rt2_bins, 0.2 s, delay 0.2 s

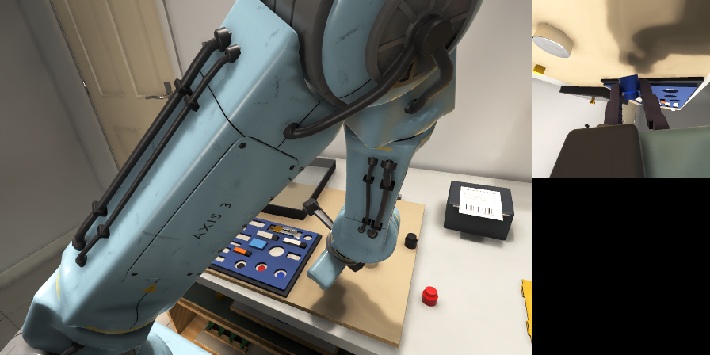R 437 -141 60, 39 42 -82, -92 27 -29, 23. Base. Camera 16 -303 499, 72 50 -48, 51 -85 -12

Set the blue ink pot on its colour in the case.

0 116 150 126 162 138 120 255 128 128 128
